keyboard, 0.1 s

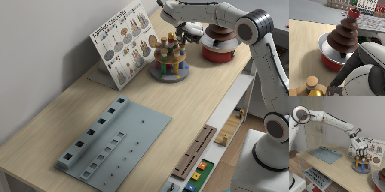R 187 1106 1676, -14 95 27, 87 -1 49, 0, tips 21 56 177, 23 74 179, 9 62 103, -14 57 92, -30 55 83. Base. Camera 1290, 0 66 76, 100 0 0

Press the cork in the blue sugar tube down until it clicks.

> f3 middle 0 0 -1
